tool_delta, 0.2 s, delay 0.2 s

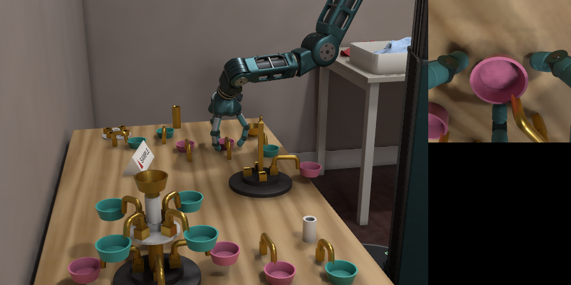R 23 578 1612, 0 100 0, 50 0 -87, 72, tips 0 -45 152, 38 22 152, -38 22 152. Base. Camera 598, -1 34 94, 100 2 0

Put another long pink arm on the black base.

R500500501500500500484t500510500i491495500m509495500
